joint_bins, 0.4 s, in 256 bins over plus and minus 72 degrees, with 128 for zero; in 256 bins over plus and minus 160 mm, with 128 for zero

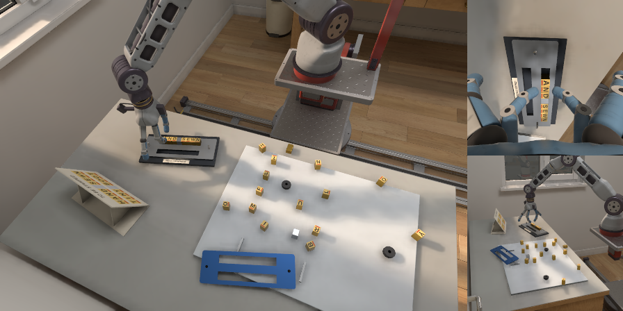R joints 40 44 90 -2 47 122, 762 -404 66, -3 -1 -100, -94 -33 3, 126, tips 18 -98 131, 18 104 128, -18 20 147, -18 -20 147. Torso joints 386. Camera 1184 109 758, -50 -29 -82, -39 92 -8

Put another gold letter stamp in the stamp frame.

120 116 148 128 120 121 255 128 128 128 128 128 128 128 128 128 128 128 128 128
